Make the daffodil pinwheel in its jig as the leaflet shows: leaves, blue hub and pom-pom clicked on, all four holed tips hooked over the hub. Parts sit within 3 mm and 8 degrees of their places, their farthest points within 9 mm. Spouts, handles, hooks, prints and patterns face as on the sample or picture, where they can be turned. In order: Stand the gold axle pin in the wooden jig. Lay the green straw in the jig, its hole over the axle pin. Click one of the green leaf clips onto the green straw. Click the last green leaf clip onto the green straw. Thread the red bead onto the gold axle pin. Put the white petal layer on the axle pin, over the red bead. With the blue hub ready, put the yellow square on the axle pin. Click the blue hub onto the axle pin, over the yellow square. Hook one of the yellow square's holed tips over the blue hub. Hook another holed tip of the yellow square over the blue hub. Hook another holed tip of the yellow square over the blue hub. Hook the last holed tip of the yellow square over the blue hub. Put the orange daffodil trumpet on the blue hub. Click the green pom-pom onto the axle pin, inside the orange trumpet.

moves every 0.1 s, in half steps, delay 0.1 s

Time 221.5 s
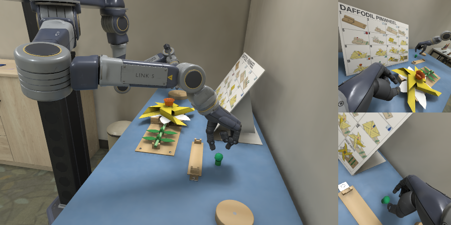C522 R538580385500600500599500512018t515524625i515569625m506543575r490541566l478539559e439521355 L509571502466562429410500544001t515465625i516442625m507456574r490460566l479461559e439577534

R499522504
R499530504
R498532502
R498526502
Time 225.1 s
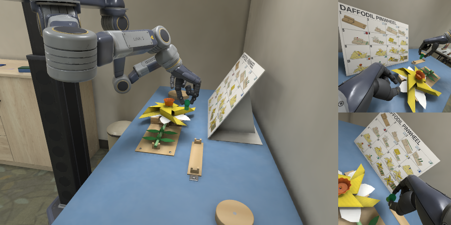C522 R514564437500600500598500521008t515531624i515564625m507543569r490541561l479540555e457514362 L509571502466562429410500544001t515465625i516442625m507456574r490460566l479461559e439577534

R455502596500494502500e571512552
R458500589500496502500e570510560
R464500578500496500500e562506560
R472500556e543504547
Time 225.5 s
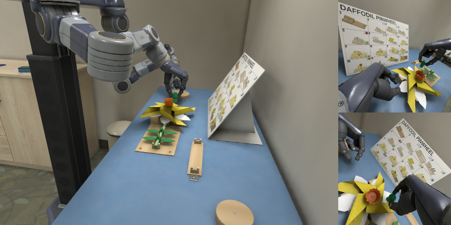C522 R506564456500600500597501524008t515531624i515564625m507543569r490541561l479540555e469516371 L509571502466562429410500544001t515465625i516442625m507456574r490460566l479461559e439577534

R482500534500498500500e526502530
R491500516
hold
hold
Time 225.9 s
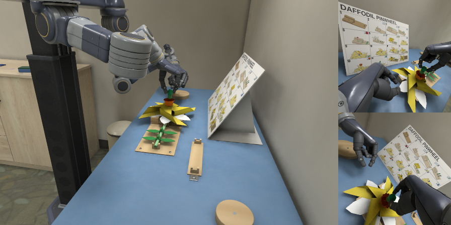C522 R502564464500600499597500525008t515531624i515564625m507543569r490541561l479540555e476517379 L509571502466561429410500544001t515465625i516442625m507456574r490460566l479461559e439578534

hold
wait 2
Ri501496499r500500499l500500499
hold
hold
